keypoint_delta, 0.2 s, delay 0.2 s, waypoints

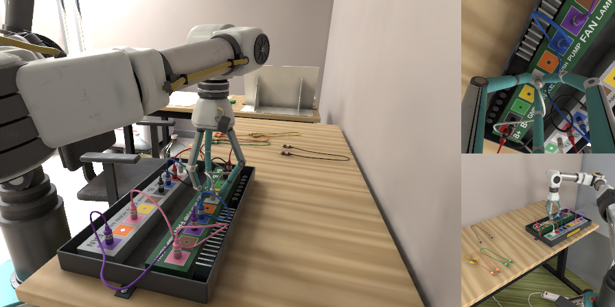R -32 289 525, 0 100 0, -97 0 24, 18, tips 0 -17 199, 13 8 198, -12 7 198. Base. Camera 346, 1 36 93, 100 -2 0

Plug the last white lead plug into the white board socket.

R500460510504500499496500501t500500500i502501502m497501501 B500500500
